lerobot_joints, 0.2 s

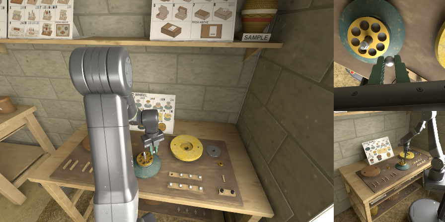R joints 29 31 102 0 47 -28, 389 -255 137, 0 0 -100, 0 -100 0, 17. Torso joints 468. Base. Camera -93 -47 730, 72 -44 -54, -52 -85 0
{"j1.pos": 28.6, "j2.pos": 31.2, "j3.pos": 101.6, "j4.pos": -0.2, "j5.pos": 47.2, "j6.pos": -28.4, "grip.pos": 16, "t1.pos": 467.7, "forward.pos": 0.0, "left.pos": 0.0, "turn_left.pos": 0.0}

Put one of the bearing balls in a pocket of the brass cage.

{"j1.pos": 24.3, "j2.pos": 31.8, "j3.pos": 97.5, "j4.pos": -0.2, "j5.pos": 50.8, "j6.pos": -27.8, "grip.pos": 10, "t1.pos": 467.7, "forward.pos": 0.0, "left.pos": -0.1, "turn_left.pos": 0.0}
